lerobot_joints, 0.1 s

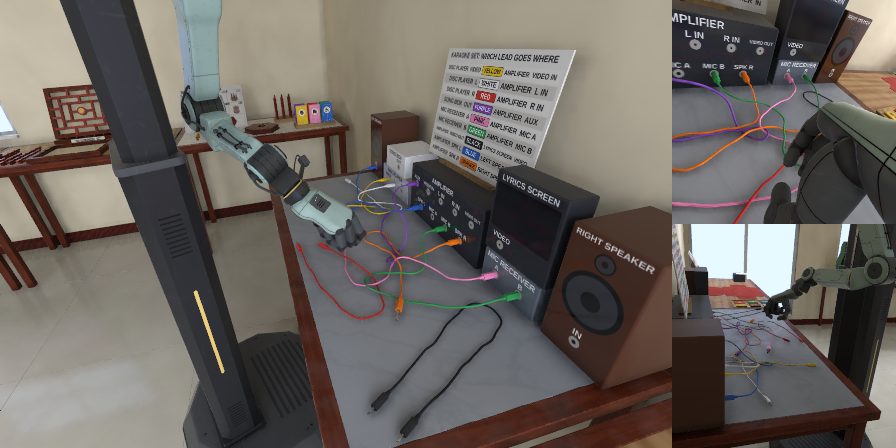R joints 84 -34 118 31 -55 -24, 225 -213 870, 27 12 -96, 42 -91 0, 11, tips 22 35 129, 24 78 131, 8 52 90, -13 48 80. Torso joints 803. Base. Camera -145 -803 1310, 45 75 -49, 84 -54 -6
{"j1.pos": 83.9, "j2.pos": -34.1, "j3.pos": 117.6, "j4.pos": 30.8, "j5.pos": -54.5, "j6.pos": -24.5, "grip.pos": 10, "thumb_x.pos": 22.3, "thumb_y.pos": 34.7, "thumb_z.pos": 129.0, "index_x.pos": 23.5, "index_y.pos": 78.1, "index_z.pos": 130.9, "middle_x.pos": 7.8, "middle_y.pos": 52.4, "middle_z.pos": 89.6, "ring_x.pos": -13.2, "ring_y.pos": 48.2, "ring_z.pos": 79.7, "t1.pos": 802.7, "forward.pos": 0.0, "left.pos": 0.0, "turn_left.pos": 0.0}

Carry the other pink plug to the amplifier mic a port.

{"j1.pos": 83.5, "j2.pos": -34.1, "j3.pos": 117.6, "j4.pos": 30.5, "j5.pos": -54.3, "j6.pos": -24.0, "grip.pos": 10, "thumb_x.pos": 22.4, "thumb_y.pos": 34.5, "thumb_z.pos": 129.2, "index_x.pos": 23.5, "index_y.pos": 77.9, "index_z.pos": 130.9, "middle_x.pos": 8.0, "middle_y.pos": 52.3, "middle_z.pos": 89.8, "ring_x.pos": -13.2, "ring_y.pos": 48.6, "ring_z.pos": 79.5, "t1.pos": 802.7, "forward.pos": 2.4, "left.pos": 0.0, "turn_left.pos": 1.0}
